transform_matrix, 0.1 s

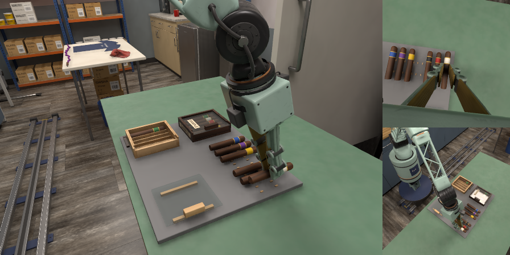R 942 -266 874, 32 0 -95, 0 -100 0, 19. Camera 586 -638 1261, 33 81 -49, 91 -40 -5
matrix: 0.948 -0.002 0.318 0.942 -0.001 -1.000 -0.002 -0.266 0.318 0.002 -0.948 0.874; gripper: 0.019

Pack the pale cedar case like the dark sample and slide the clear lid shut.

matrix: 0.950 -0.011 0.311 0.935 -0.015 -1.000 0.010 -0.254 0.311 -0.014 -0.950 0.903; gripper: 0.015
